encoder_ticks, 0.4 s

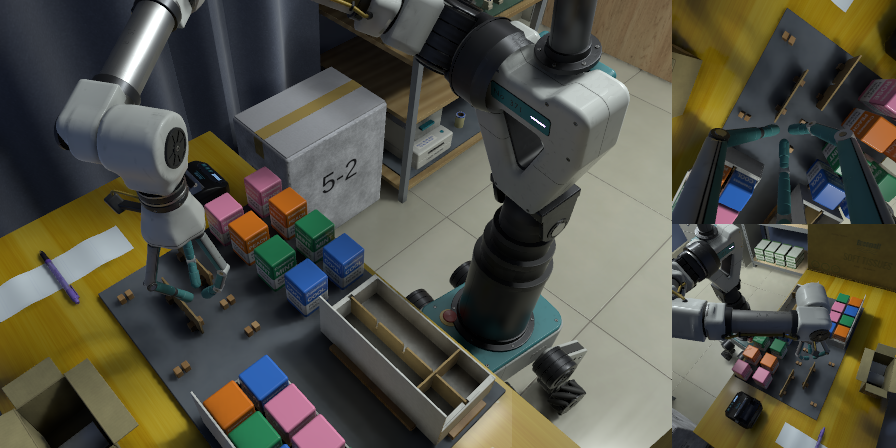R joints 134 30 -126 85 -61 75 32, 625 -109 111, 0 0 -100, -98 -20 0, 15, tips 0 -14 199, 12 7 199, -12 7 199. Torso joints 186. Base. Camera 708 423 822, -35 -56 -75, -84 54 -1
3567,2389,617,3019,1350,2903,2408,15,0,-14,199,12,7,199,-12,7,199,186,0,0,2048

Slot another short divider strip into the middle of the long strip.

3533,2405,646,2990,1316,2919,2413,15,0,-14,199,11,6,199,-11,7,199,186,0,0,2048
